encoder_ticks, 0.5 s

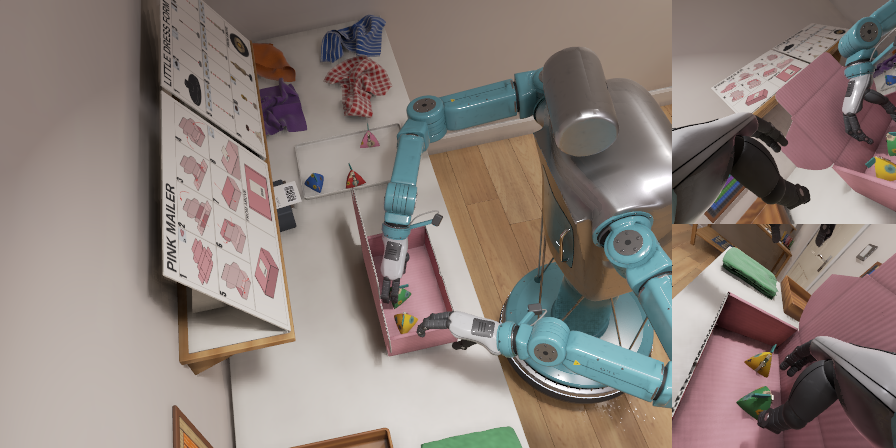R joints 99 9 -80 80 75 -61 11, 577 91 856, 0 0 -100, 48 87 0, 66, tips 15 6 124, 22 87 126, 4 87 125. L joints 78 98 -55 131 72 -23 26, 527 309 992, 52 -24 -82, -74 35 -57, 66, tips 15 -7 125, 21 -87 126, 4 -87 125. Torso joints 157. Base. Camera 681 882 2213, 1 -59 -80, -98 15 -12
3172,2150,1135,2963,2902,1360,2169,66,15,6,124,22,87,126,4,87,125,2935,3158,1420,3543,2872,1784,2345,66,15,-7,125,21,-87,126,4,-87,125,157,0,0,2048

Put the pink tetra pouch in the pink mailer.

3201,2416,1182,3230,2956,1295,2222,66,15,6,124,22,87,126,4,87,125,2934,3158,1418,3543,2870,1786,2346,66,16,-6,125,21,-88,126,4,-88,125,158,0,0,2048
